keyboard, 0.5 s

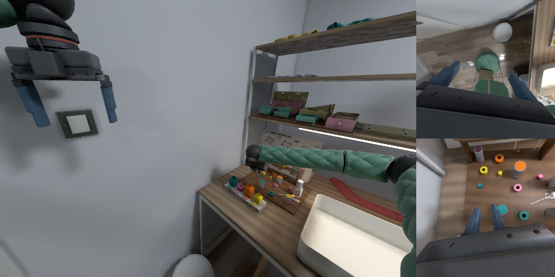R 311 502 754, 33 83 46, 81 0 -59, 24. L -268 63 284, 0 100 0, 96 0 27, 110. Base. Camera 627, 0 35 94, 100 0 0

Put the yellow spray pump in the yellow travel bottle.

R> d119 r25 w47 i4 l4
